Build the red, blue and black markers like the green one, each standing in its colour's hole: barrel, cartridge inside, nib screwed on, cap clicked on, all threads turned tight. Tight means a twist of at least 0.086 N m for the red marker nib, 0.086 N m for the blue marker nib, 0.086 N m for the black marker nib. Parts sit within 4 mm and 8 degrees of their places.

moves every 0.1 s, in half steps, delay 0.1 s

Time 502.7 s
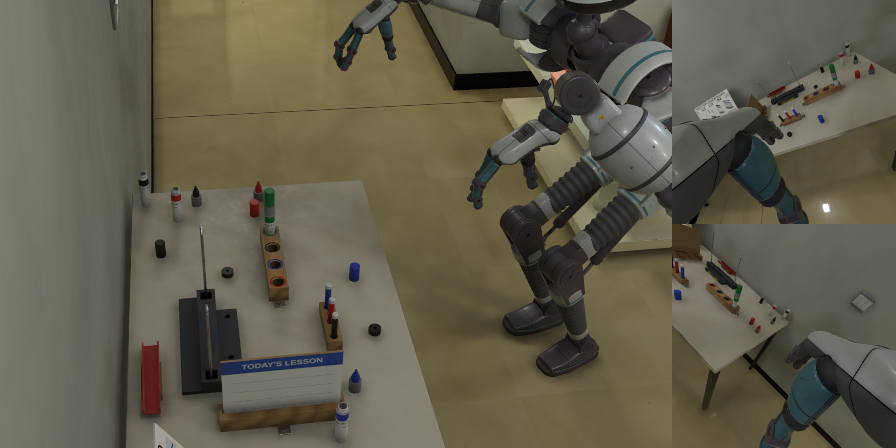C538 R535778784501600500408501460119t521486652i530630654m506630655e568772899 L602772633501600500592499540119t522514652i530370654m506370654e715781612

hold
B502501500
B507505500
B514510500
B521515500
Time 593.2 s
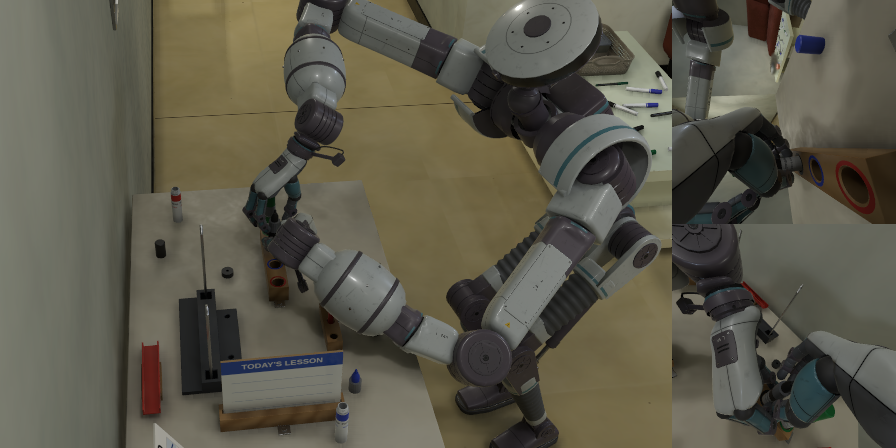C538 R479814655500600502418501442031t522532653i534584654m509584654e506739786 L480826654439559554434500425016t521460653i534423654m510425654e587831568

R497498501496444498500t499503500i500496500m500496500
R496500500496474500500t499503500i500496500m500496500
Ri500496500m500496500
Rt500503500i500496500m500496500
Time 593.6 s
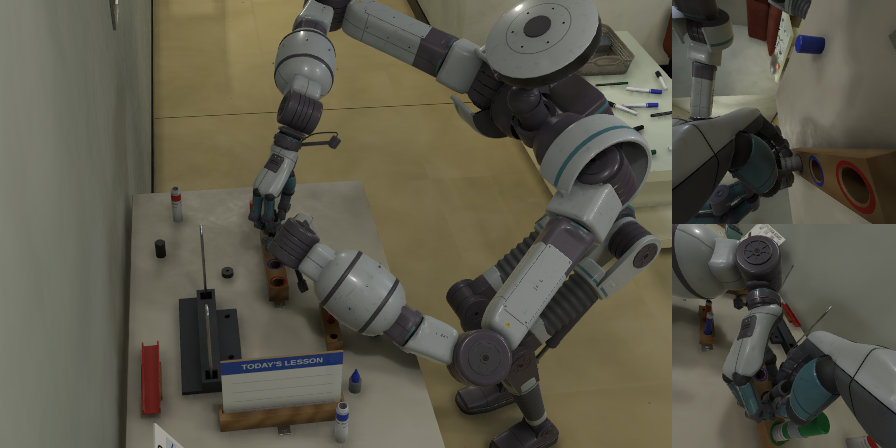C538 R478814655499600500441500419021t521536653i534578655m509578654e508742791 L480826654439559554434500425016t521460653i534423654m510425654e587831568

Rt500503500i500498500m500496500
Rt500499500i500501500m500496500 Lt505475491
Rt501504499i500497499m500499499
R502502501501500498500t501514497i499492498m499495498
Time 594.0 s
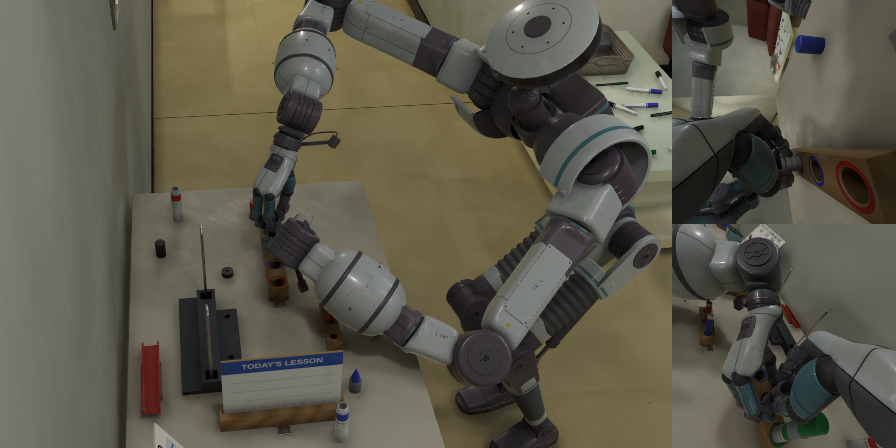C538 R479813655500600500441499419020t521536653i534578655m509575654e508742791 L480826654439559554434500425015t521460653i534423654m510425654e587831568

Rt502518495i499490497m499493497
hold
Rt502516495i498490497m500492497
hold
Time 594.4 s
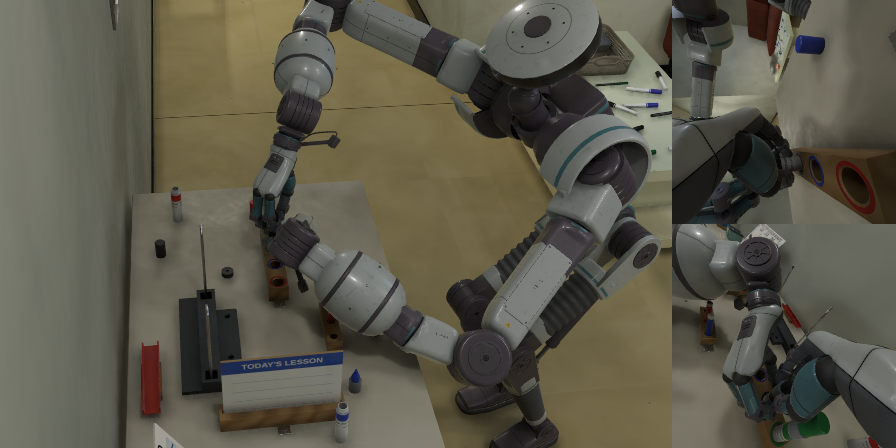C538 R479814655500600500441500419016t521539653i534576654m509575654e508742791 L480826654439559554434500425015t521460653i534423654m510425654e587831568

hold
hold
hold
hold
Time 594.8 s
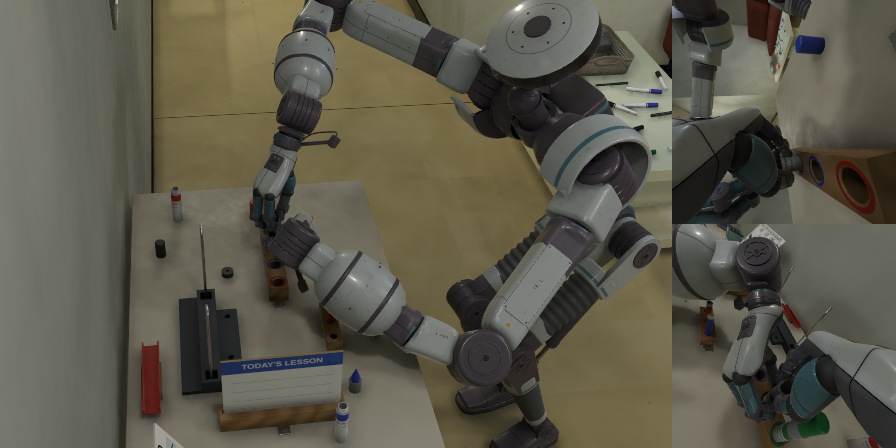C538 R479814655500600500441500419016t521539653i534577655m509575654e508742791 L480826654439559554434500425015t521460653i534423654m510425654e587831568

R502500501502532501500e490516487
R502502501502566501500e482522472
R500502500500582500500t503519494i498489497m499490496
R501502498501590498500t505521493i498488496m499488495
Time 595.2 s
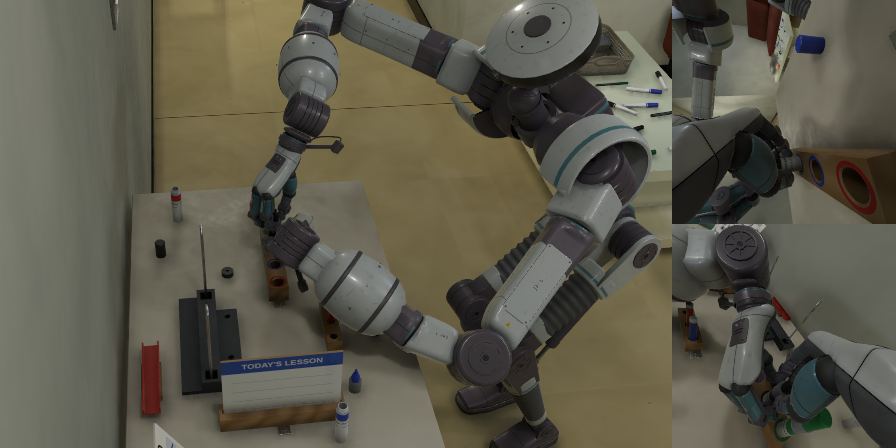C538 R479814655500600500419500441015t519540652i534575654m509576654e505744786 L480826654440559554434500425015t521460653i534423654m510425654e586831568

R501502498503596499500t507523492i498488496m499487494e474470406
R501502498503602499500m499486494
R503502499504604502500t509523492e477472383
R503502499504570502500
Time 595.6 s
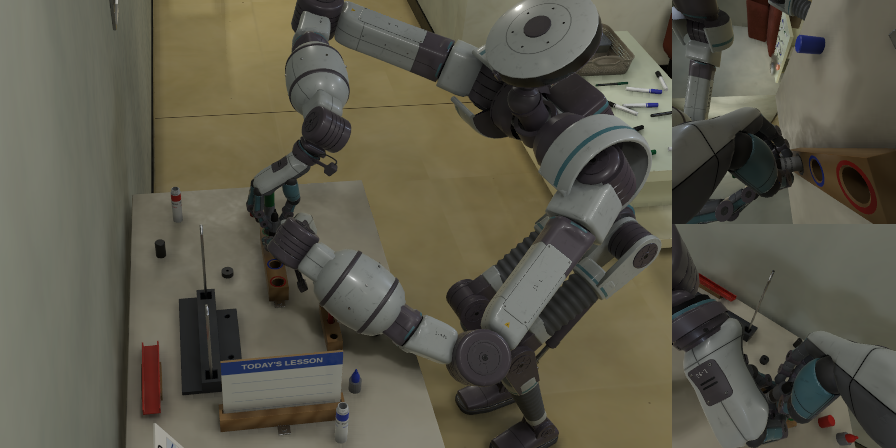C538 R479814655501600498400501509014t517540652i534574654m509576654e500739765 L480826654440559554433500425015t520460653i534423654m510425654e586831568

R501500498504528500500
Rt511523493
Lt508475491
Rt509519494i497491497m499489495 Lt506480494i498510497m499508497
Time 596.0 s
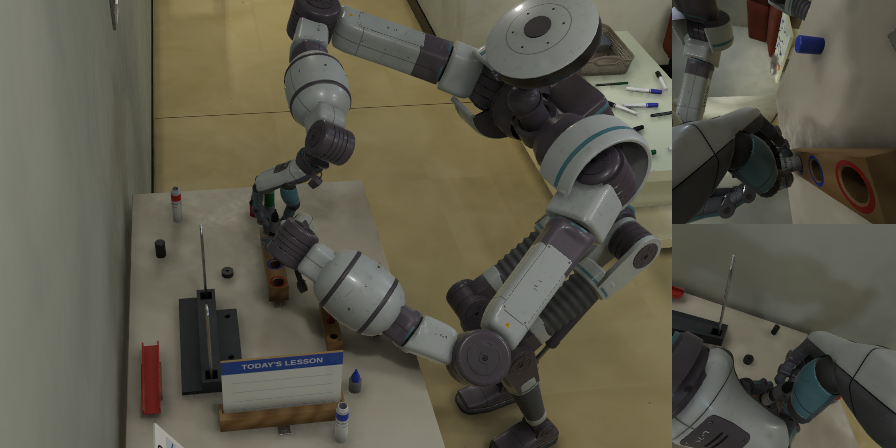C538 R479814655500600500404500529014t517540652i535574654m509575654e499739761 L480826654440559554433500425015t520459653i534424654m510426654e586831568

Rt503507498i499497499m500496498 L502498496t502492498i499504499m499503499
R500498500t499500500i500501500m500501500 L502498496t500501500i500499500m500499500
hold
R499500502500502500500t501500500i500501500m500501500 Lt500501500i500499500m501500500
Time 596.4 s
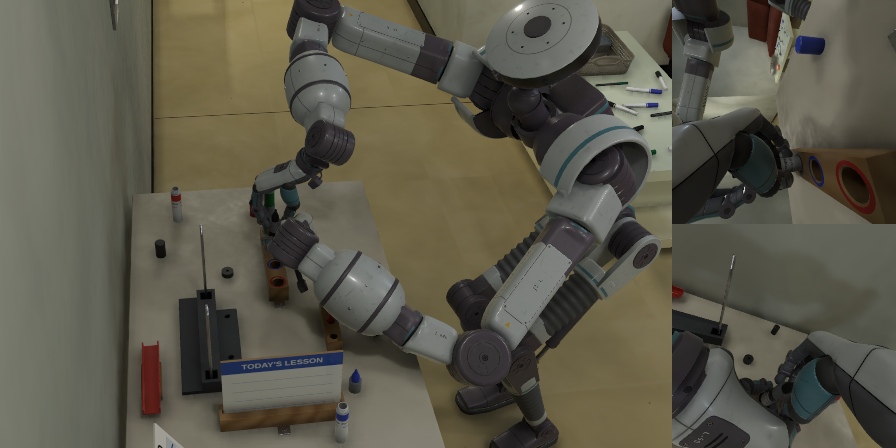C538 R479813655500600500404500530018t516538652i535575654m509577654e499738760 L480826654440559554434500425018t519461653i534422654m510423655e586831568

R500500500t501500500i500501500m500501500 L501500498m500500499
Rt501498500i500503500m500503500 Lt500502500i500498500m500498499
R500498500t502494500i500508500m500507500 L503498497t501507500i500493500m500493499
R500494500t504490500i500512500m500509500 L507496494t502509499i499490500m499491499
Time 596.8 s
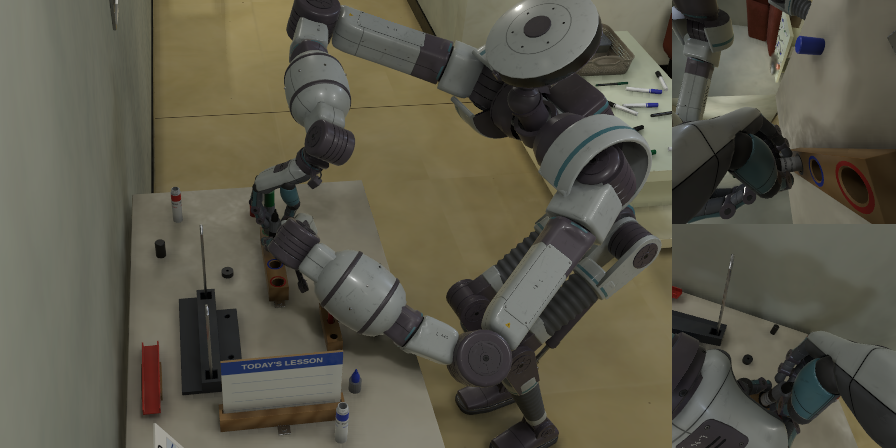C538 R479813655500600500405500530021t517537653i535578654m509579654e499738760 L480826653439559554434500425022t519463653i534420654m510421654e587831567

R502478501t504493500i499508500 L516490488t502506500i499493500m499493500
R502458501m500503500 L525484478t501501500i500499500m499499500e521492477
R500440500i499500500 L524476471501496498500i500503500
R502432501t501500501 L515468470502492496500
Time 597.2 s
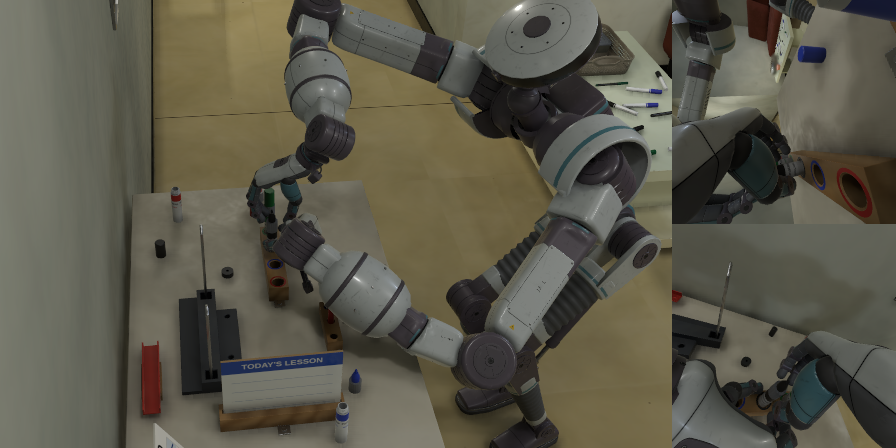C538 R479807655500600500405500530037t521529653i534587654m509587654e500735761 L484823650439559553434500425035t521469653i534413654m509415654e591830563

R507438503500486500500 L513468455504482491500
R514452508500472500500m500499500 L516468439508474486500
R520472513500466500500t500502500 L521470426509470484500m500500501
R524490515500464500500t501508499i499497500m500496499 L523470423509468484500e560484452
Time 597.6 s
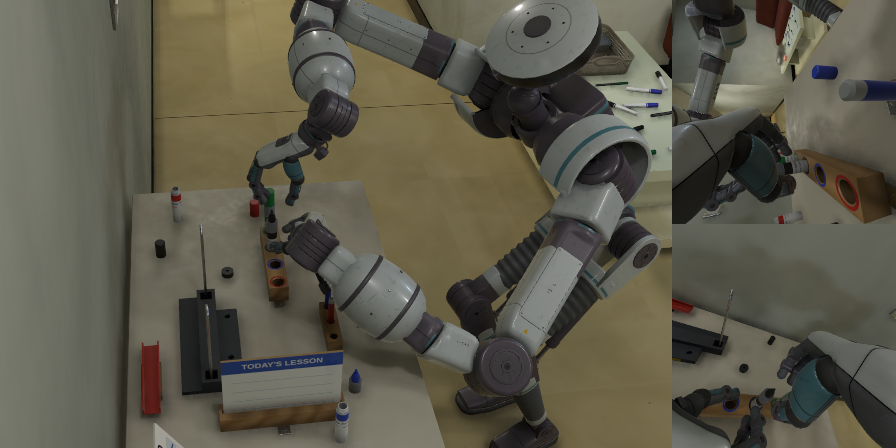C538 R481795656500600500401500517037t521529653i534587654m509586654e503731768 L487816638436562546447508416033t521468653i533415654m509416654e599828556

R526506516500462500500t500502500i500498500m500499500 L524472421509468484500e561480450
R530514517500462500500t500504499i500499500m500498500e513514556 L522470420508468486500
R532518521500462500500t499498500i500499500m500501500e515516557 L522470420509468484500
R536518522500462500500e516518559 L522468420509468484500
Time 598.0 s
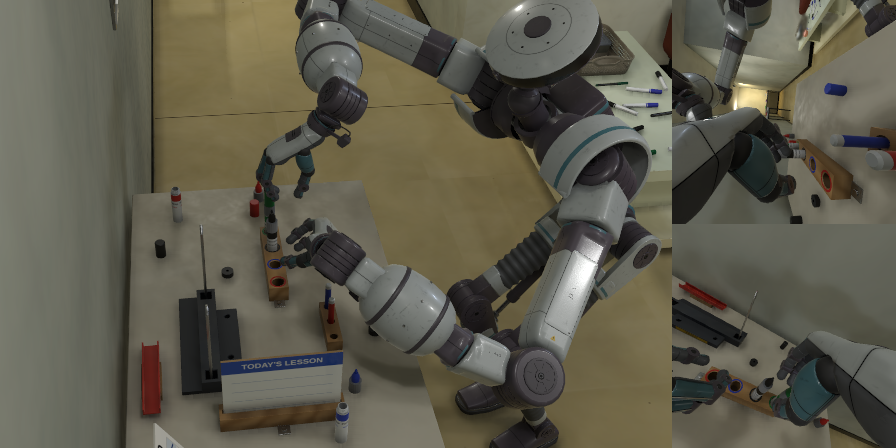C538 R487796660499600500401499489030t522534653i534585654m509584654e505734780 L492810620434567534471518406033t521468653i533415654m509416655e612823546

R538520523499462497500m500501500 L523470423509468484500
R536522522499462497500 L521470422508468486500
R534522522500462500500 L521470422507468484500
R534522522500464500500 L520470419507468484500
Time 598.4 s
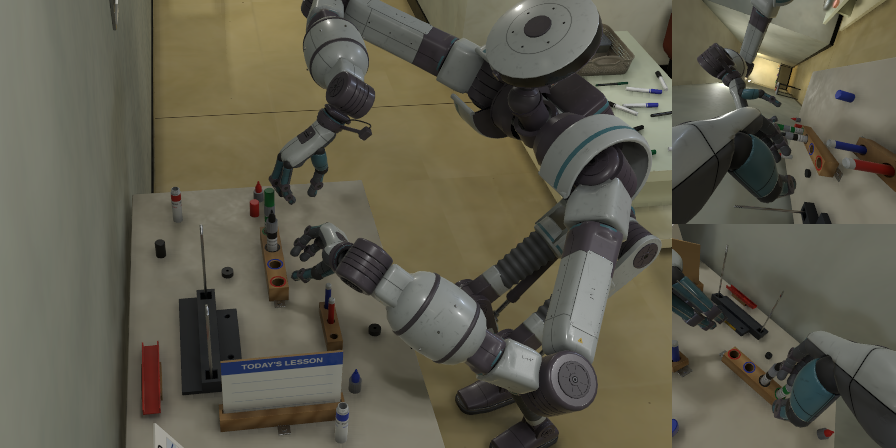C538 R496801665499600501410500457032t521532653i533584654m509585654e509740792 L497803601436574521500527404033t521468653i533415654m509416655e624817539

R536520522499464497500 L520470419508468486500
R536522522499462497500 L522470420508468486500e551460472
R534522522500462500500 L521470422507468484500e549456473
R531522520500464500500 L519470421507468484500e543460477
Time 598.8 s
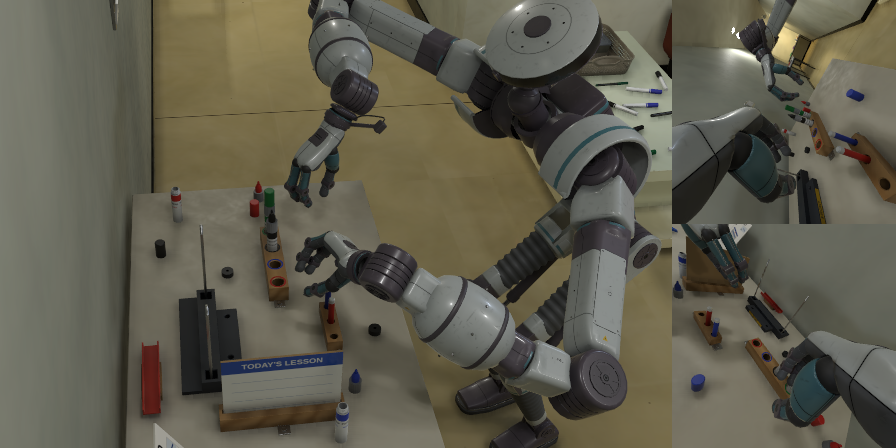C538 R504806670499600501425500434032t521532653i533584654m509585654e513746803 L502796583442581510527531409033t521468653i533415654m509416655e635809533

R526522516499472497500 L519470421509468484500e542462479
R517524512499482497500 L520470419509466484500
R508516506 L520468419506466485500
R504506502 L519470421506468485500
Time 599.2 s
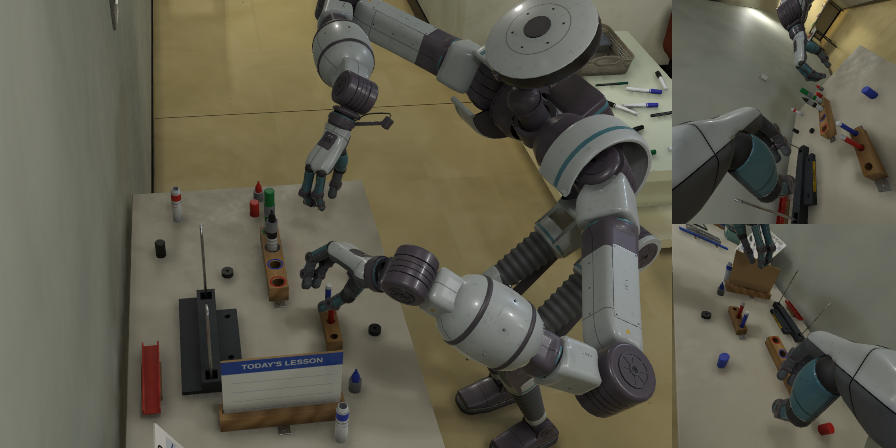C538 R508810673500600500436500423032t521532653i533584654m509585654e516750809 L506791567449586503549532419033t521468653i533415654m509416655e643801529

L518474423507468484500
L517478427507468484500
L515484430506468485500
L515490437508468486500e523470493
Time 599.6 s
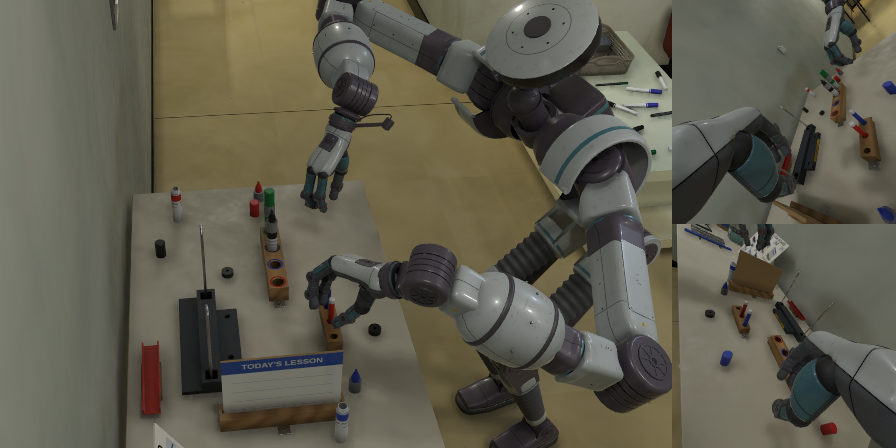C538 R508810673500600500436500423032t521532653i533584654m509585654e516750809 L511786550460591497571529435033t521468653i533415654m509416655e647795527

L513498440508468486500
L511502444506468485500
L511512450507468484500
L509518454507468484500
